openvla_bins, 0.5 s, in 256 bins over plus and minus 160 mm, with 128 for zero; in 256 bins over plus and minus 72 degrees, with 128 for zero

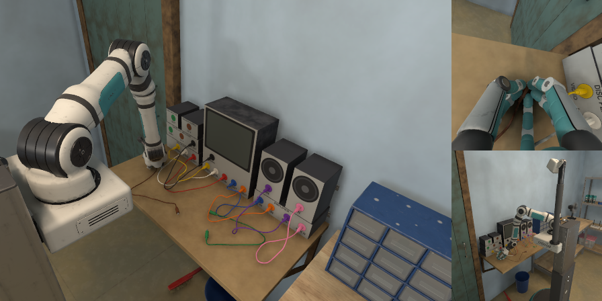R -339 44 1407, -22 18 96, 96 22 18, 15, tips 0 -16 146, 15 -5 147, 9 13 147, -6 14 146, -13 -8 146. Base. Camera 853, 7 -83 -55

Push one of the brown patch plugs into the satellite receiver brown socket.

132 108 114 127 133 132 35 128 128 128 128 128 128 128 128 128 127 126 127 127 131 128 128 128 128
